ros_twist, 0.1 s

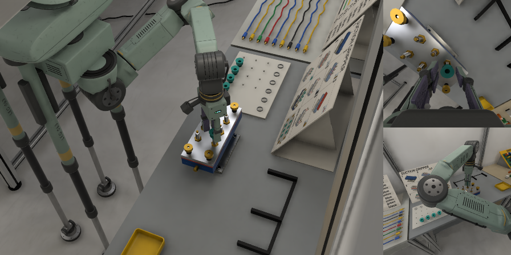R 601 29 993, 0 0 -100, 79 -62 0, 39. Base. Camera 1073 -720 2029, -39 53 -75, 85 52 -8

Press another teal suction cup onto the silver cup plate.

twist: {linear: {x: 0.000, y: 0.000, z: 0.000}, angular: {x: 0.00, y: 0.00, z: 0.00}}
gripper: {position: 0.039}
cmd_vel: {linear: {x: 0.000, y: 0.000}, angular: {z: 0.00}}
